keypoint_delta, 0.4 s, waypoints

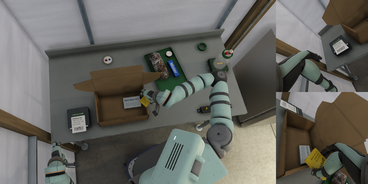R 91 1117 371, 1 100 0, -73 0 68, 46, tips 13 10 105, 18 68 105, 4 69 105. L -321 1083 83, 0 100 0, 47 0 -88, 81, tips 13 10 103, 18 -89 104, 3 -89 105. Base. Camera 1283, 3 94 35, 100 -4 0

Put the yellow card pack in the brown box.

R436532498474501501522500501t501512499i500493499m500496499 L500500500 B500500500
